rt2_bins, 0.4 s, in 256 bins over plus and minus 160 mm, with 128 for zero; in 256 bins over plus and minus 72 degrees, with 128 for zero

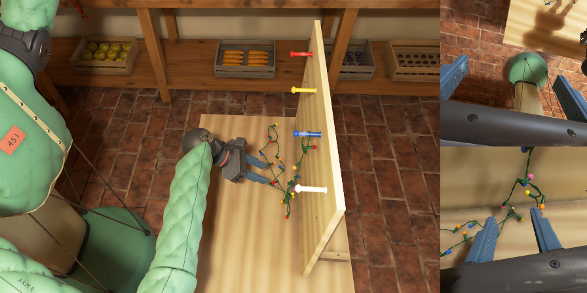R 769 25 977, 81 1 -59, 9 -99 11, 43. L 655 345 1377, 0 0 -100, 0 -100 0, 110. Camera 745 -472 1777, -10 59 -80, 99 10 -6

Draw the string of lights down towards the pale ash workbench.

0 132 128 126 128 128 128 156 128 128 128 128 128 128 0
